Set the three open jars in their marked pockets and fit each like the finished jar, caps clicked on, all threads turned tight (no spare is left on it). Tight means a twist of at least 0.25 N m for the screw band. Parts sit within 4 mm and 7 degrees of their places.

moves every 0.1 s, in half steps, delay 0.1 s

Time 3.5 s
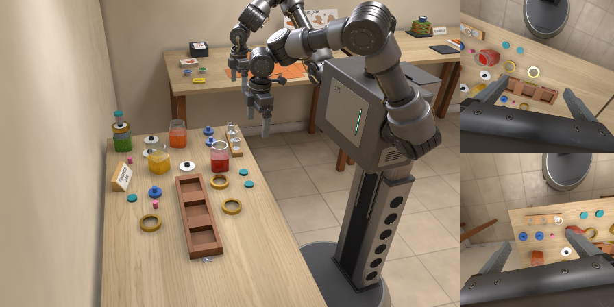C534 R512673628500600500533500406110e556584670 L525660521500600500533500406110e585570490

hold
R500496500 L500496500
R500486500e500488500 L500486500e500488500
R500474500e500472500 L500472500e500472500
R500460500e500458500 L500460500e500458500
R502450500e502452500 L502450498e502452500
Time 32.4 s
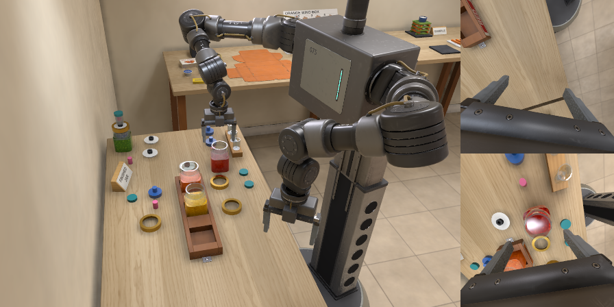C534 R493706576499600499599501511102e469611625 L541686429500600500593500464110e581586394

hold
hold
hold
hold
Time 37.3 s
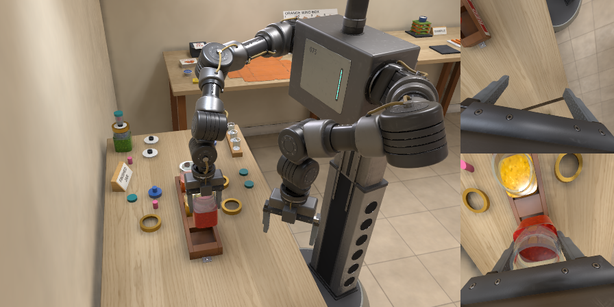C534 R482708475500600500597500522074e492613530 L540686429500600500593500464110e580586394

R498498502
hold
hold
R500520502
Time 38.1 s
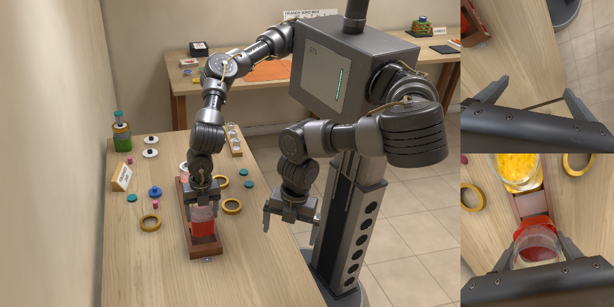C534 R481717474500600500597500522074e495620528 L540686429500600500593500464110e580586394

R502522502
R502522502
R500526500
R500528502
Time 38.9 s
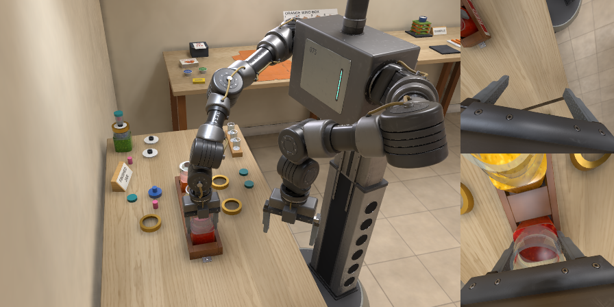C534 R481727475500600500597500523074e498629527 L540686429500600500593500464110e580586394

hold
R500500502500500500516
hold
hold
hold
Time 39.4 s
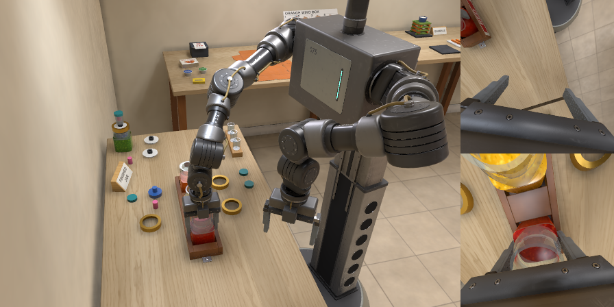C534 R481727475500600500597500523089e498629527 L541686429500600500593500464110e580586394

hold
hold
R502496500
R502466500
R500432500
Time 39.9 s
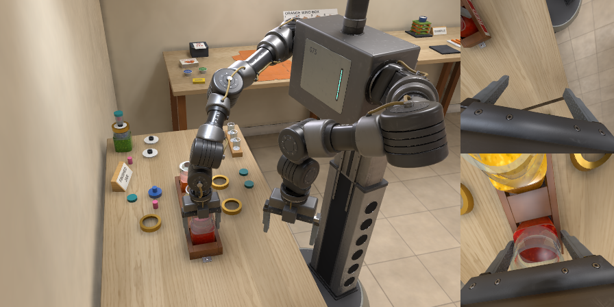C534 R481727475500600500597500523090e497628527 L541686429500600500593500464110e580586394

R498402504500498500500
R500394514
R502412546500490500500
R503440584500482500460
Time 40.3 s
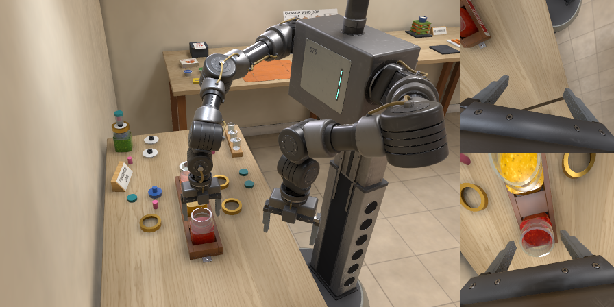C534 R481708476500600500597501524090e488613534 L541686429500600500593500464110e580586394

R502474612500476500460e420460605
R500492622500476498460
R502504624502476498471
R504504624502474498500
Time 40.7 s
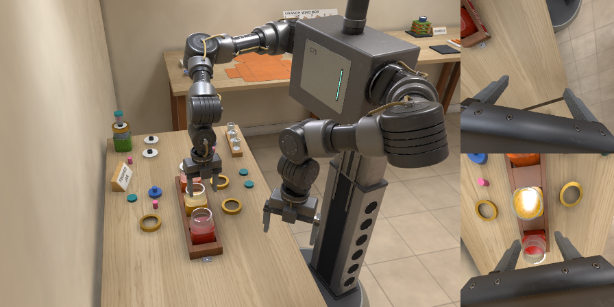C534 R481703497499600499592501538054e474608555 L540686429500600500593500464110e581586394

R504504622502474498500
R502504622502474500500e464486605
R502504622500476500500e472486605
R502504622500476500500
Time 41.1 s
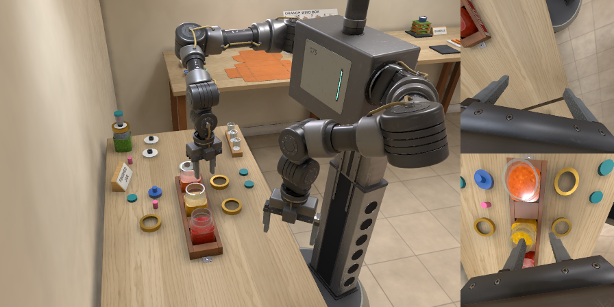C534 R481703521499600500584501554046e467605576 L541686429500600500593500464110e580586394

R502504622502476498500
R502504622502474498500
R504504620500474500500
R502506620500474500500
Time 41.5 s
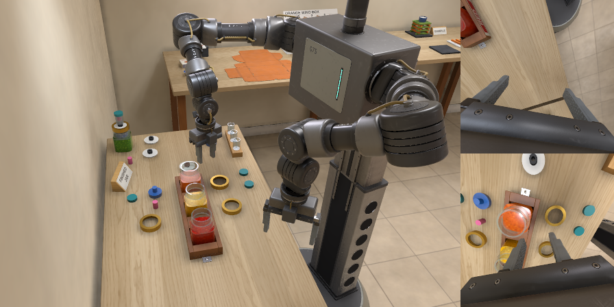C534 R482704545500600500574500568046e465605598 L540686429500600500593500464110e580586394

R502512620502476500500e512500612
R502518620502476500500e518506615 Le500498502
R504526616500476500500e526514617
R502526616500476500500e534520623
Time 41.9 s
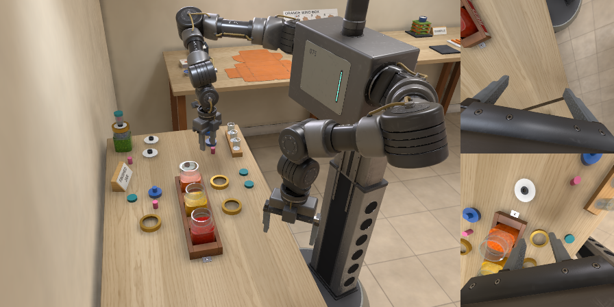C534 R482707569500600500561501579046e468606622 L541686429500600500593500464110e581586395

R504534618502476500500e548538626
R502532618502474500500
R500532616500476500500
R500532616500476500500
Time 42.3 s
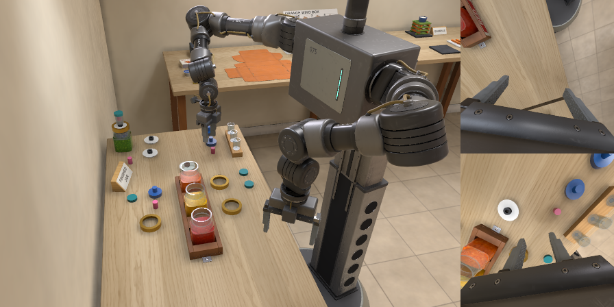C534 R483713592500600500547500588046e479613646 L540686429500600500593500464110e580586394

R502530614500476500500e582520607
R502530614500476500500
R501524600500478502500
R501520578500482502500
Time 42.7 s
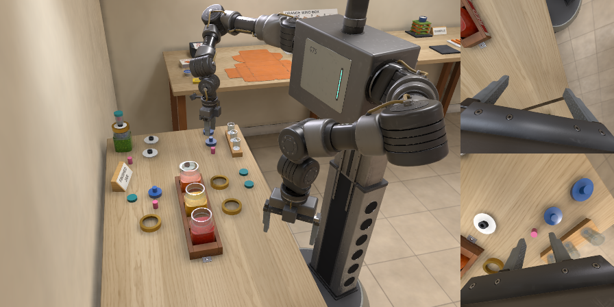C534 R483719614500600500532500595046e495615665 L541686429500600500593500464110e580586394

R500512544
hold
hold
hold
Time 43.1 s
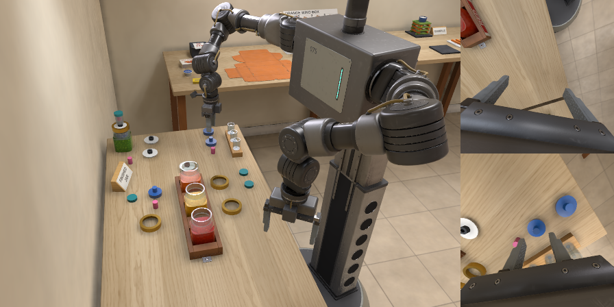C534 R483721622500600499527501596046e499615669 L541686429500600500593500464110e580586394

hold
hold
R502522500500496500500
R502544498500492500500
